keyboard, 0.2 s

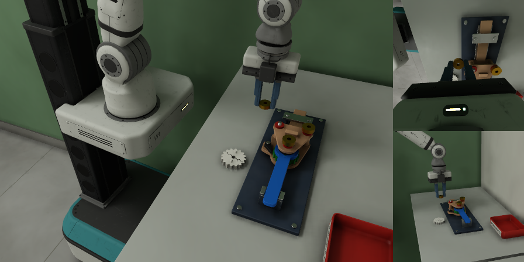R 153 466 649, 0 100 0, 94 0 -34, 25. Base. Camera 562, -1 65 76, 100 1 0

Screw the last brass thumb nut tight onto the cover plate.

> d13 f1 s22 q24 x24
